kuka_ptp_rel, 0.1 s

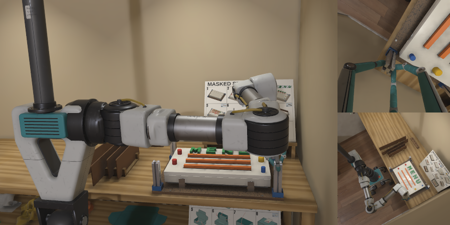R joints 93 105 -85 118 82 -94 10, 350 -652 122, 4 -17 -98, 100 4 4, 13, tips 0 -31 198, 3 2 200, -4 1 200. Torso joints 320. Base. Camera -775 -545 609, 94 23 -25, 22 -97 -6

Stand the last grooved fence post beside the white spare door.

PTP_REL {A1 0.95, A2 0.09, A3 -1.05, A4 0.09, A5 -0.28, A6 0.03, A7 -0.01}
GRIP(32.5)
